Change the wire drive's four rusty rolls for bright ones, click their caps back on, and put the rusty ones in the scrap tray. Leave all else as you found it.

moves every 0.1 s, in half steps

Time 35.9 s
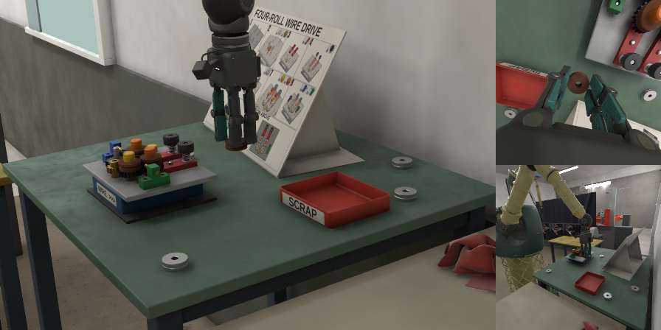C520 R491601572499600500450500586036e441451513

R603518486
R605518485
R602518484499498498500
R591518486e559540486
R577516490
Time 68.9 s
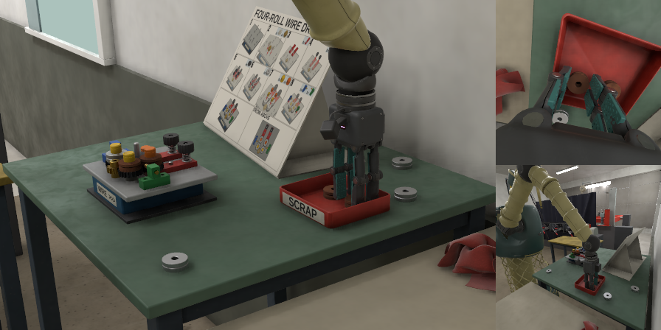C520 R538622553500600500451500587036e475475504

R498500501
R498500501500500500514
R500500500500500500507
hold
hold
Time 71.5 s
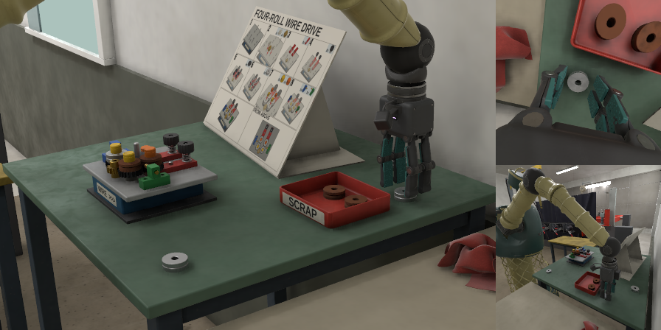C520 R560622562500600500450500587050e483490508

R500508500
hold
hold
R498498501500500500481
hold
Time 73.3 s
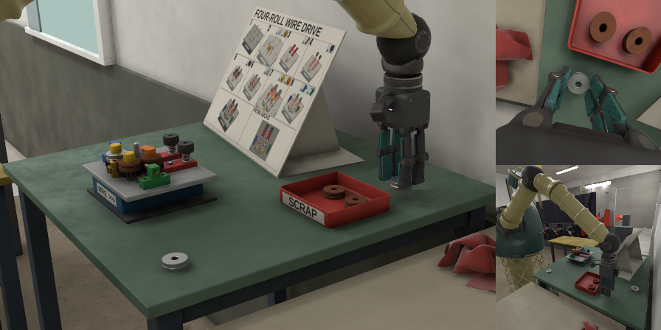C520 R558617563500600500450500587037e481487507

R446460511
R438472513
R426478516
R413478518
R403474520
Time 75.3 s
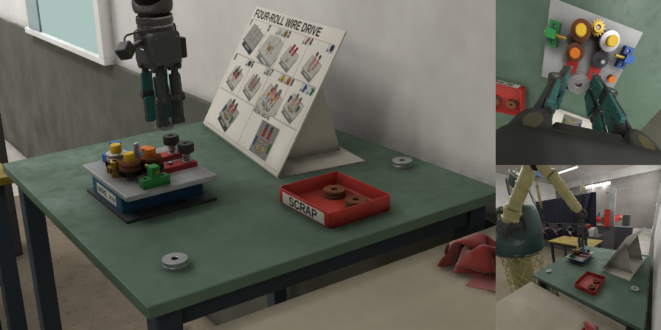C520 R455592583501600500450501587037e415442518

R438492513
R447500512
R457512509
R465524507
R481530504
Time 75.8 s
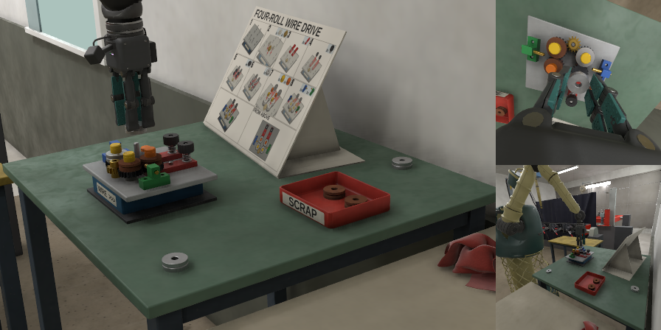C520 R443594585500600499450501587037e407442521

R495528503
R500518500
hold
hold
hold
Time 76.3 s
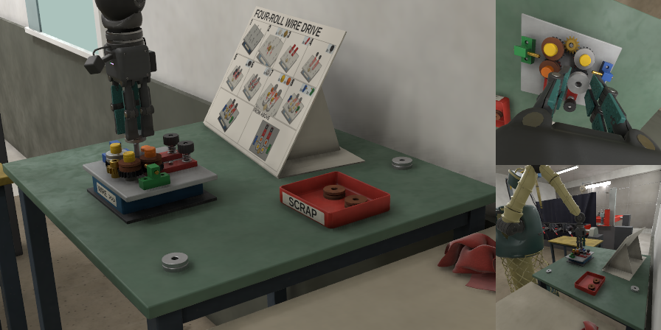C520 R442598585500600500450500587037e408444523

hold
R500502500
R500506500
R500508500
R500510500
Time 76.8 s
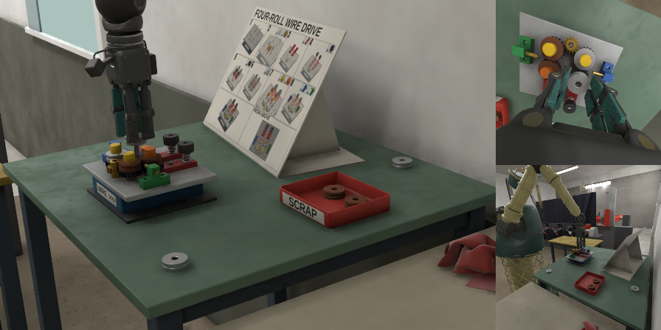C520 R443600585500600500450500587037e408444524

R500510500
R500510500
R500510500
R500510500
R500510500
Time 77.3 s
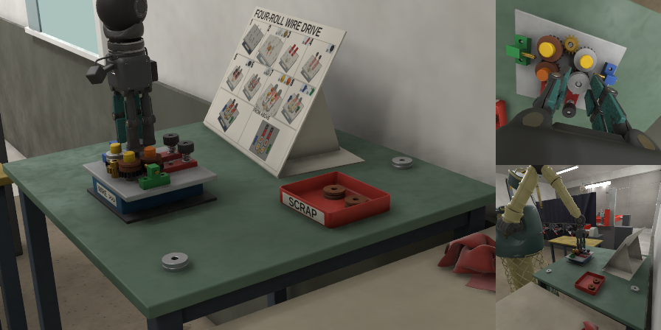C520 R443603585500600500450500587037e409446526

R500510500
R500510500
R500510500
hold
R500502500500500500515
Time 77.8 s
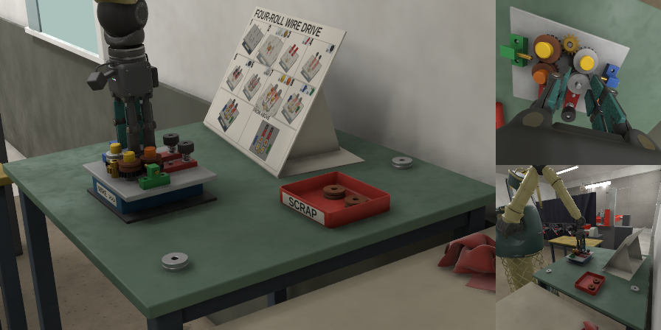C520 R443605585500600499450500587037e410447527

R500500500502500499507
hold
hold
hold
hold
R500484500
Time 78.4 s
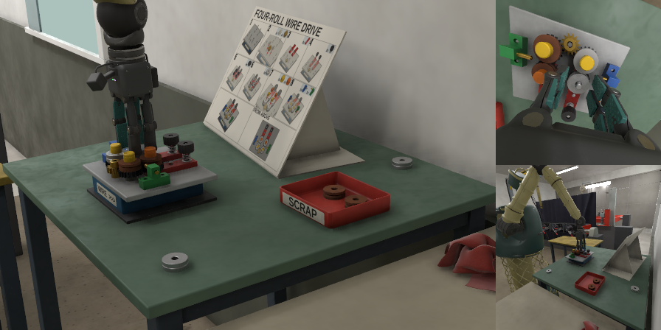C520 R443605585500600500450500587044e410447527

R498470501500500500489
R499464510
R500466521
R505478544
R506494561
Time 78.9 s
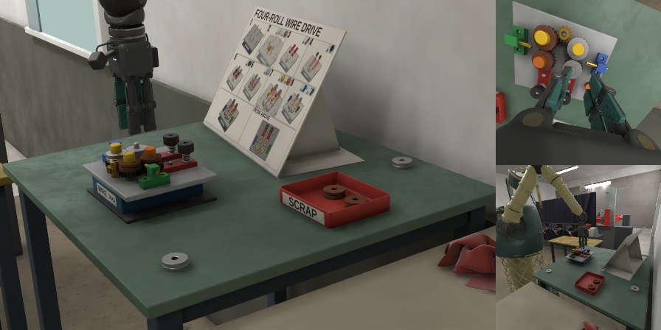C520 R443597592500600500450500587033e407445525

R507508563
R506516550
R504526527
R501536509
R499536503
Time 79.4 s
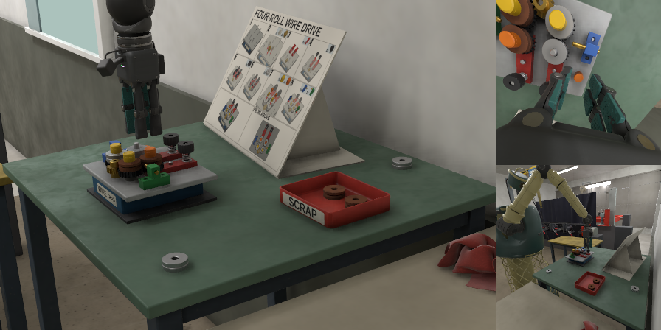C520 R444604601500600500450500587033e409452534

R500532500
R500516500
R499504498
hold
hold
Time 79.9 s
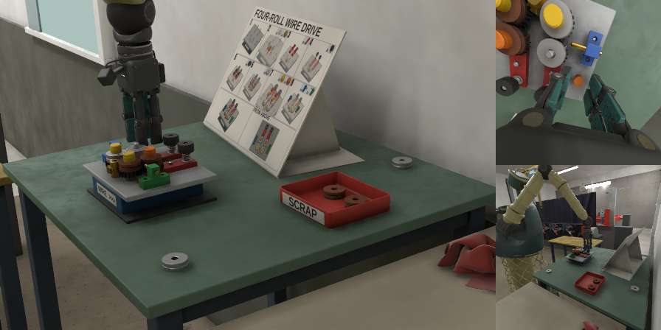C520 R444607601500600500450500587033e410454536

R500510500
R500518500
R500520500
R501518502
R498514501
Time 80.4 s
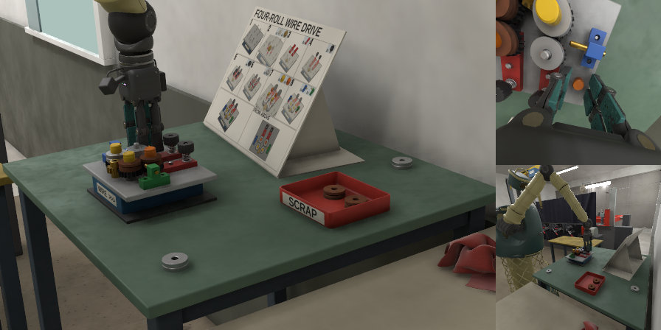C520 R444612601500600500450500587033e411457538

R498508501
R499504498
hold
R500500500
R500500500500500500480
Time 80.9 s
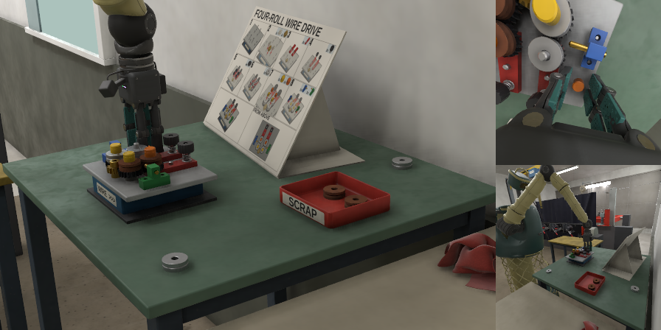C520 R444613601500600500450500587033e412457539

hold
hold
hold
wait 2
R500486500
R500470500
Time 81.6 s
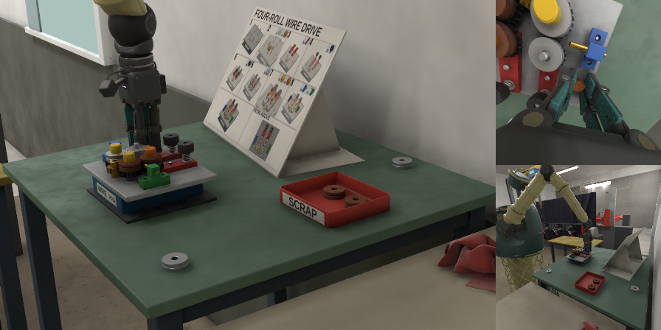C520 R444612601500600500450500587017e411457538

R498456492
R496448481
R494448462
R494452446
R494460443
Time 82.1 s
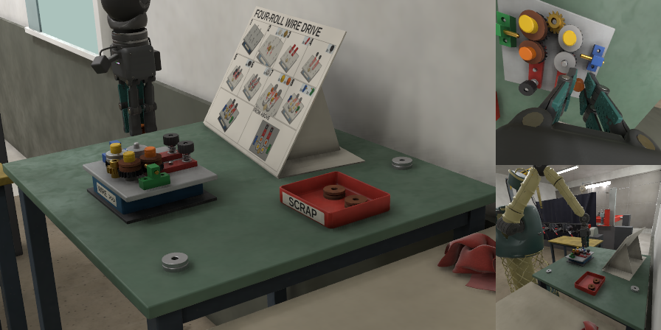C520 R443599594501600501450500587017e408447527

R494474450498500501500
R496496465
R498514480
R499524494
R499524498
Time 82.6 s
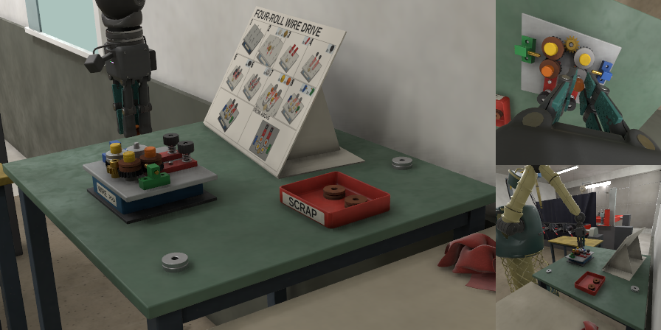C520 R443599585500600500450500587017e408444523

R500516500
hold
hold
hold
R500500500
R500504500
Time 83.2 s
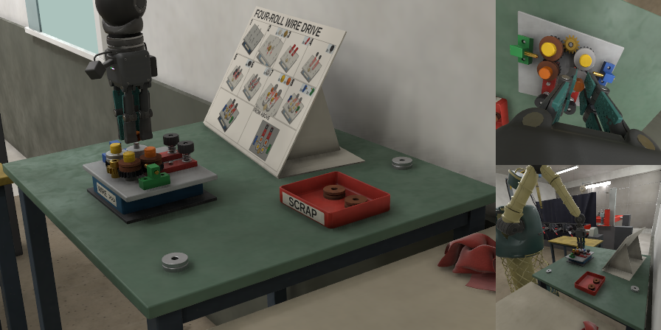C520 R443601585500600500450500587017e408445524

R500508500
R500510500
R500510500
R497510499
R497512499
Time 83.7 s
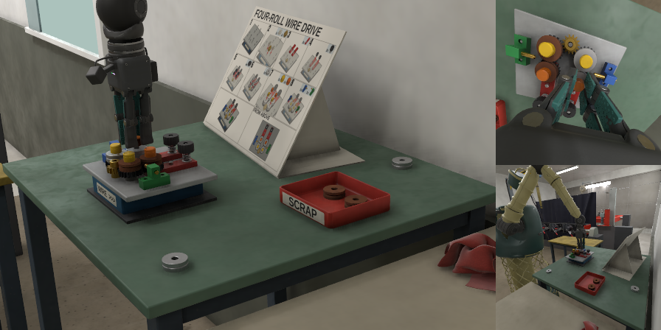C520 R443603585500600500450500587017e409446526

R500512500
R500512500
hold
hold
R500504500
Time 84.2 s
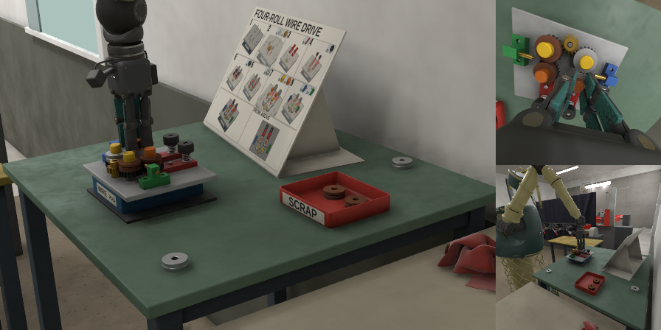C520 R443604585500600500450500587017e410447527

R500498500
R500496500
hold
hold
R500500500
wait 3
R500500500500500500516
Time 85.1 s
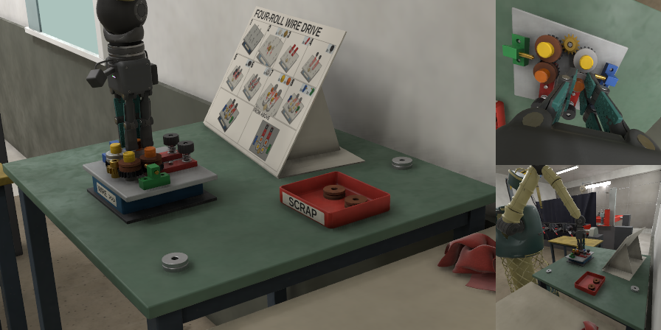C520 R443604585500600500450500587017e410447527

hold
hold
hold
R497494499
R497480499
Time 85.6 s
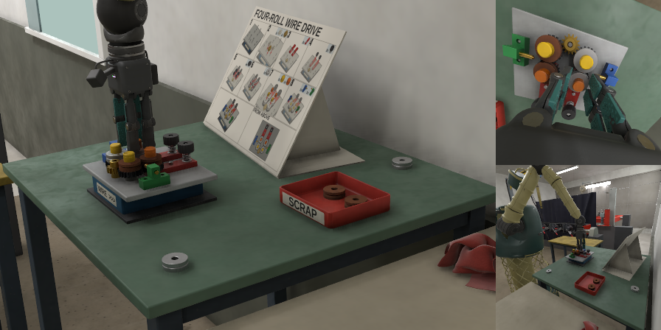C520 R443604585500600500450500587033e410446526

R499466498
R502458496
R510460489
R524476477
R535494465
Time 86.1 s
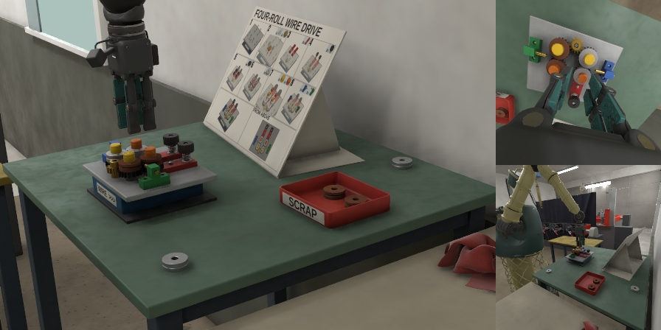C520 R445595583500600500450500587033e408441519

R540510458
R537520460
R526520473
R514516487
R504508495
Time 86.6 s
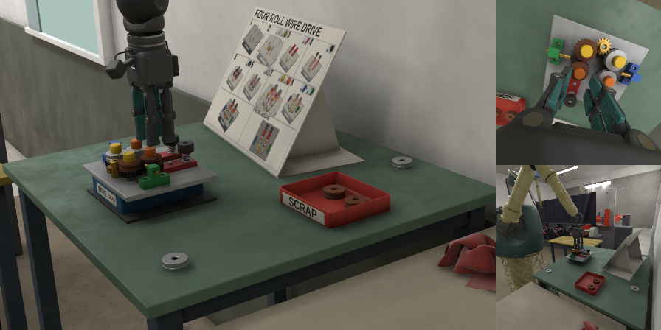C520 R453598575500600500450500587033e416442517

hold
hold
R500508500
R500516500
R500520500
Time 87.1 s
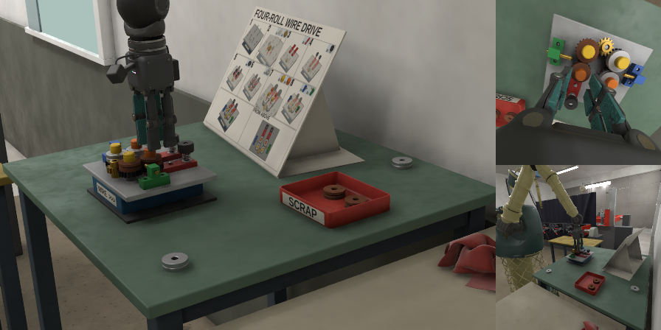C520 R453601574500600500450500587033e417443518

R500516500
R500512500
R500508500
hold
hold
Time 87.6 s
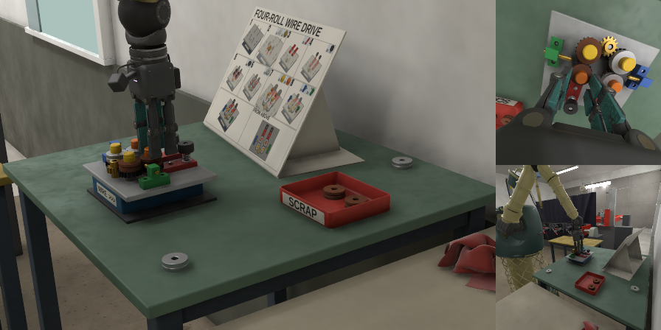C520 R454604574500600500450500587033e418445520

R497500499500500500480
hold
R500500500
hold
hold
hold
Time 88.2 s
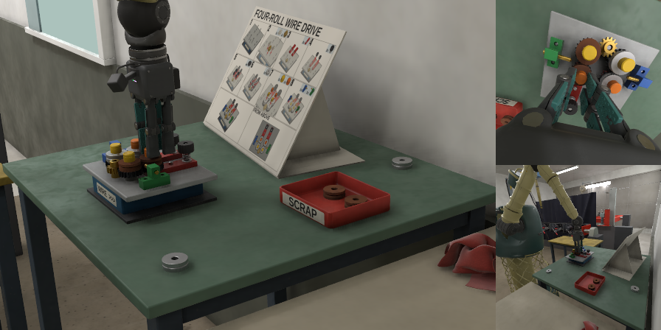C520 R453604574500600500450500587019e418445520

R500486500
R502472499
R505462497
R513466495
R530484487
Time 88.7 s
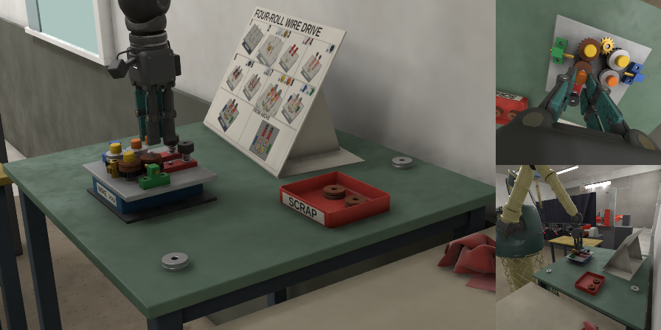C520 R455597574500600500450500587019e416441516

R549506481
R558526476
R556538477
R535546484
R515550494
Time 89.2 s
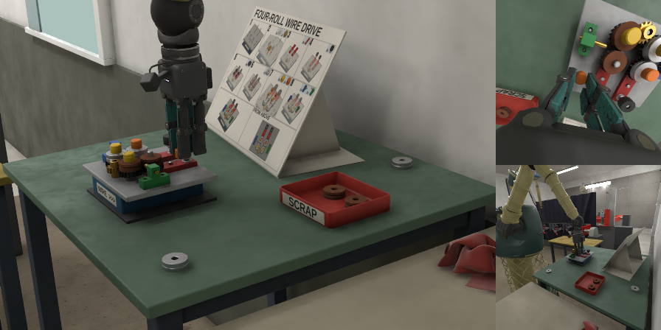C520 R468604568499600500450500587019e428446516

R502544499
R500532500
R499520498
R499510498
hold
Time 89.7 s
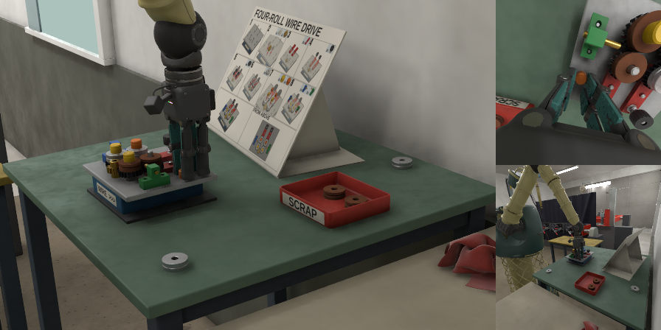C520 R468612568500600500450500587019e431450520

R498500501500500500514
R498500501500500500511
hold
hold
hold
hold
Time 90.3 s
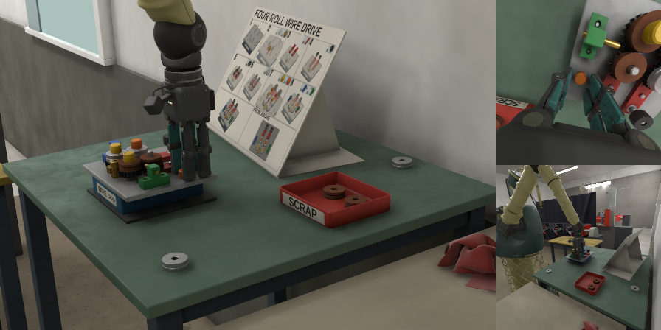C520 R468613568500600500450500587030e431450520

R500486500
R500470500500500500514
R499454498
R497446499
R495444503
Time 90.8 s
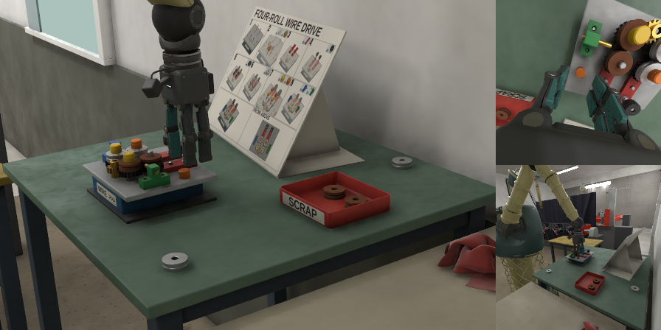C520 R468604568500600500450500587044e428445515

R486454504
R466470509
R444484514
R434498518
R436506517
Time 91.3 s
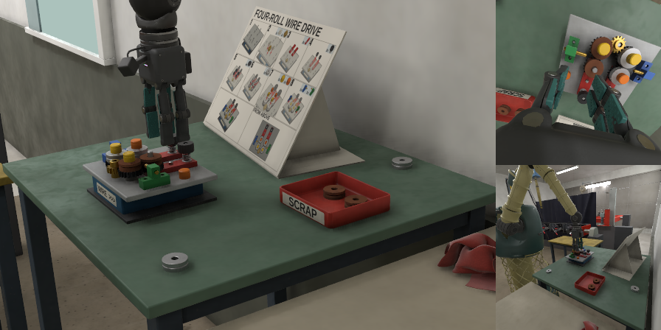C520 R457597571500600500450500587044e417440514

R453514511
R474516506
R489510504
hold
R500500500
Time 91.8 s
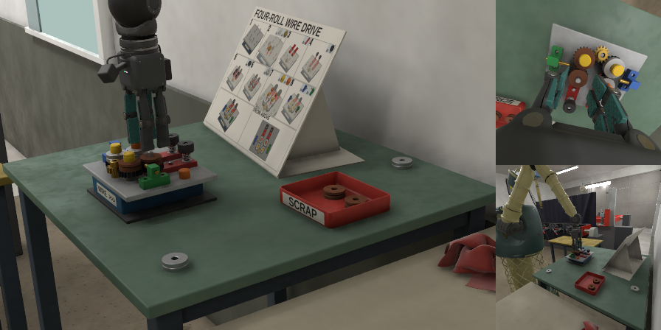C520 R450599573500600500450500587044e414441517

hold
hold
hold
R500510500
R498520501
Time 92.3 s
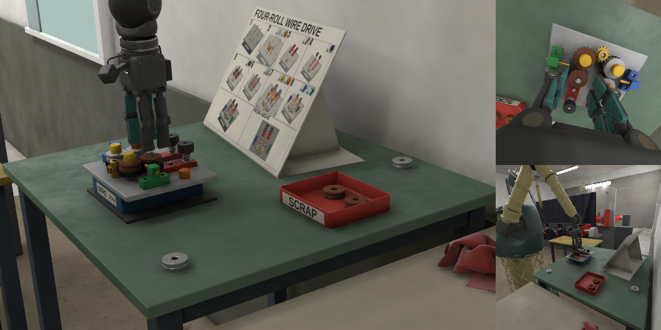C520 R450600572500600500450500587044e414442517

R500526500
R500524500
R499516498
R498508501
R498504501
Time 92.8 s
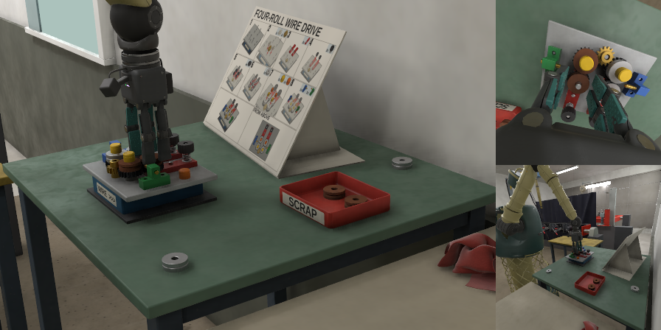C520 R450605572500600500450500587044e416444521

hold
R500500500500500500486
hold
hold
hold
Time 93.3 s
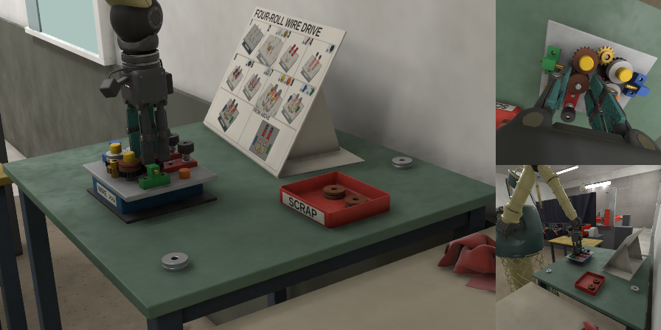C520 R450606573500600500450500587036e416445521

hold
hold
R500484500
R499468498
R499454498
R502450499
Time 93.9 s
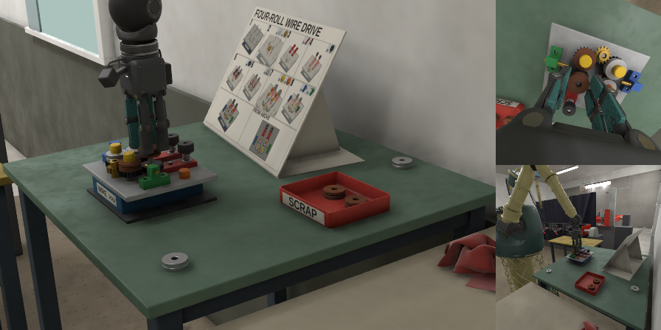C520 R450600572500600500450500587036e414441517

R515458498
R532470495
R546484492
R557498490
R574512487
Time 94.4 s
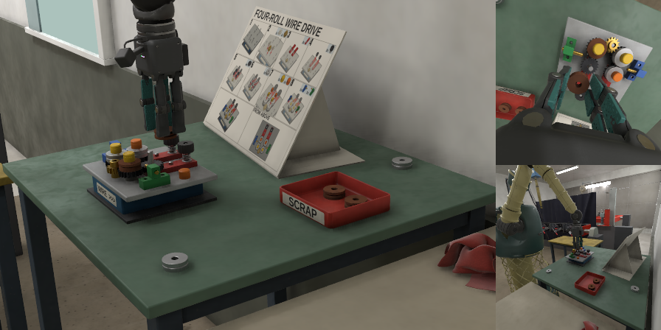C520 R460593571500600500450500587036e418439512

R589520485
R598526482
R600526481
R600526481
R600526481
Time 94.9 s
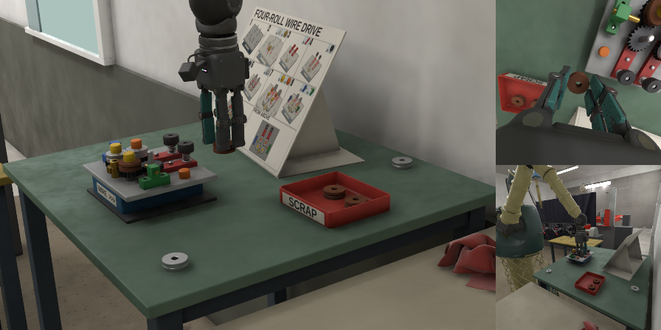C520 R486600566499600500450499587036e437447510

R601528483
R601528483
R588524484499502498500
R574522487
R563524489e546532492
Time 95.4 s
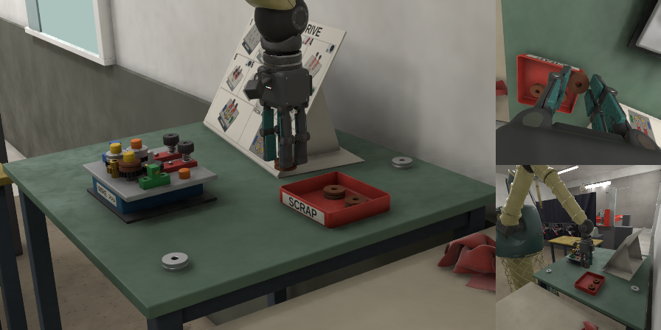C520 R511607562499600499450500587036e454458509

R552528490
R535530493
R520526498
R504514500
R500502500
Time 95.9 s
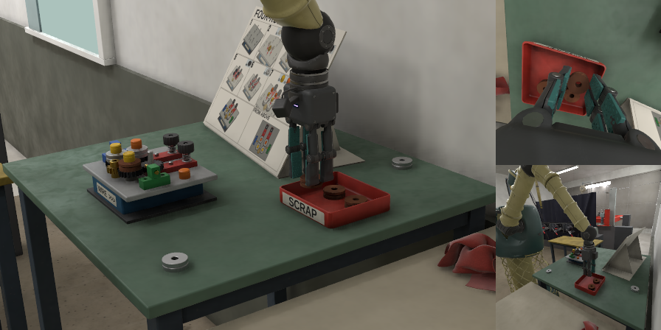C520 R520614560500600500450500587036e462464509

hold
hold
R498514501
R498528501
R500534500
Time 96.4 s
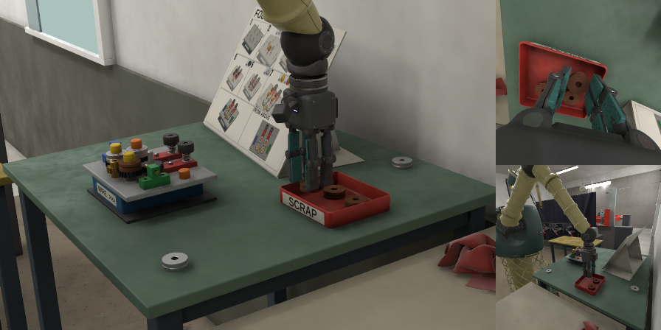C520 R519617560500600500450500587036e463466510

R500530500
R498520501
R498510501
hold
R499498498502498499514
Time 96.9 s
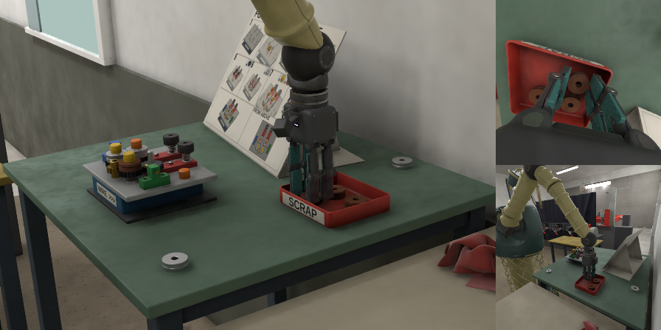C520 R520622560500600500450500587036e465469512

R499500498500498500507
R498500501500500500500
hold
R500498500
hold
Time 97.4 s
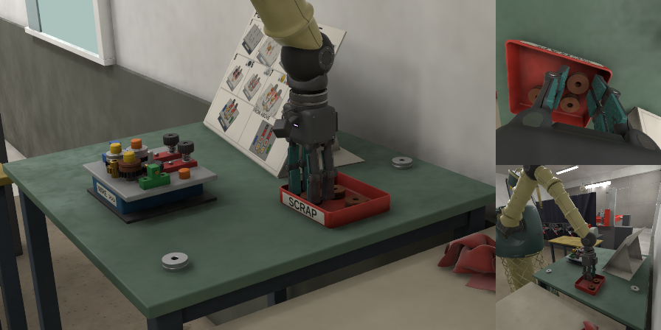C520 R520623560500600500450500587044e465469511

hold
hold
R498484501
R495468499500500500506
R483462487
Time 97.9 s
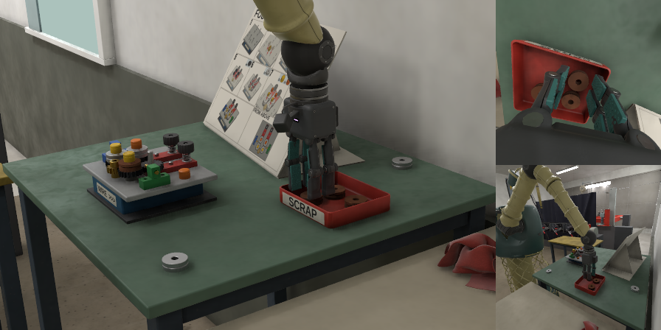C520 R519619560500600500450500587044e464467510

R469466472
R459476461
R452486454
R441496442
R429500435
